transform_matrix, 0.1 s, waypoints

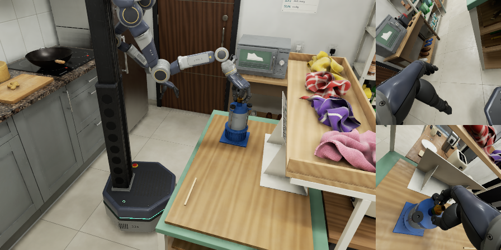R 592 -213 1046, -1 0 -100, 87 -49 -1, 28, tips 14 25 124, 24 68 125, 5 69 125, -10 43 56, -22 42 51. L 190 289 797, 0 0 -100, -96 -29 0, 96, tips 15 12 123, 21 -106 124, 4 -106 125, -13 -107 122, -28 -104 102. Base. Camera 370 -1440 1655, -2 85 -53, 100 4 2
right matrix: 0.492 0.871 -0.008 0.592 0.871 -0.492 0.001 -0.213 -0.003 -0.007 -1.000 1.046; gripper: 0.028; thumb: 0.014 0.025 0.124; index: 0.024 0.068 0.125; middle: 0.005 0.069 0.125; ring: -0.010 0.043 0.056; little: -0.022 0.042 0.051
left matrix: 0.294 -0.956 0.000 0.190 -0.956 -0.294 -0.002 0.289 0.002 0.001 -1.000 0.797; gripper: 0.096; thumb: 0.015 0.012 0.123; index: 0.021 -0.106 0.124; middle: 0.004 -0.106 0.125; ring: -0.013 -0.107 0.122; little: -0.028 -0.104 0.102
base: 0.000 0.000 0.000

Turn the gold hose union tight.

right matrix: -0.325 0.946 -0.004 0.593 0.946 0.325 -0.001 -0.213 0.000 -0.004 -1.000 1.047; gripper: 0.030; thumb: 0.014 0.024 0.124; middle: 0.006 0.070 0.125; ring: -0.010 0.042 0.060; little: -0.021 0.040 0.056
left matrix: 0.281 -0.960 -0.001 0.191 -0.960 -0.281 0.000 0.289 0.000 0.001 -1.000 0.797
base: 0.000 0.001 -0.001
